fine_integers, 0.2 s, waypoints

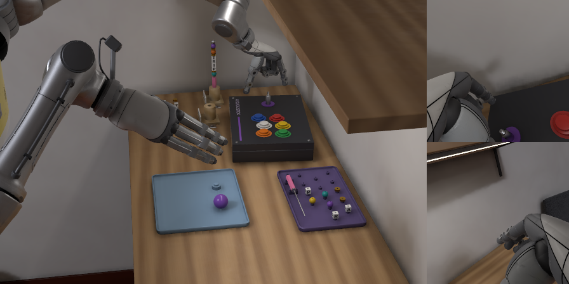R 534 -350 1123, 60 45 -66, 61 -79 2, 104, tips 9 -10 133, 25 112 135, 7 113 135, -11 113 131. L 775 382 882, 0 -1 -100, -92 -39 0, 72, tips 9 9 133, 17 -112 134, 7 -47 80, -11 -44 71. Base. Camera 488 -1433 1680, 6 88 -47, 100 -9 -2
53386,-34995,112307,-25071,-8669,-11449,10370,876,-995,13308,2490,11223,13493,653,11267,13535,-1139,11306,13135,77460,38237,88182,26108,-17373,93,7194,892,886,13335,1662,-11186,13421,697,-4671,8037,-1072,-4355,7096,0,0,0

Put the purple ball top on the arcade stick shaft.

53375,-35007,112309,-25070,-8674,-11463,10370,877,-993,13308,2491,11221,13493,655,11266,13535,-1140,11305,13136,77089,37302,88600,26110,-17374,91,6308,1029,194,13386,1665,-10220,13520,700,-4678,7968,-1073,-4304,7044,3,-9,-5
